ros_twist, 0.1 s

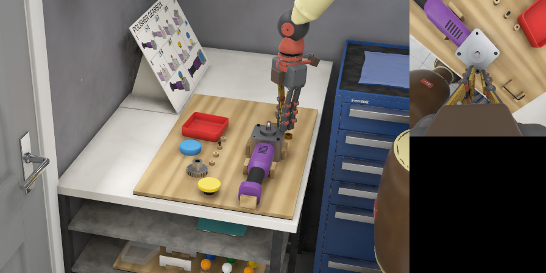R 465 -122 96, 0 0 -100, 69 -73 0, 14. Base. Camera 385 1549 943, 15 -87 -48, -98 -19 2

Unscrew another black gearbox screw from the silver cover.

twist: {linear: {x: -0.004, y: 0.015, z: 0.001}, angular: {x: -0.01, y: 0.00, z: -2.05}}
gripper: {position: 0.014}
cmd_vel: {linear: {x: 0.000, y: 0.000}, angular: {z: 0.00}}
